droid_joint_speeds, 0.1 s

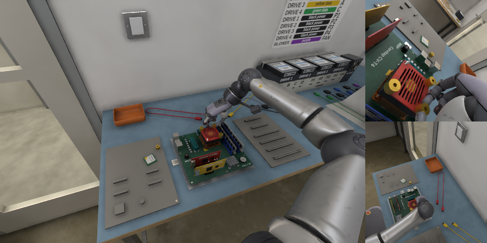R joints 144 80 40 85 131 79 112, 444 -361 58, -1 -1 -100, 39 92 -1, 4, tips 15 27 90, 16 50 92, 5 36 57, -8 34 51. Torso joints 653. Base. Head -30 42. Camera 123 -44 477, 64 -37 -67, -50 -87 0

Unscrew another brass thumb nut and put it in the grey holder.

[-0.77, -0.84, 0.14, -0.92, 0.48, 1.11, -2.14, 1.00, 0.000, 0.000, 0.000, 0.000, 0.000, 0.000, 0.000, 0.000, -0.015, 0.000, 0.000, -0.011, 0.000, 0.000, 0.000, 0.00, 0.00, 0.00]
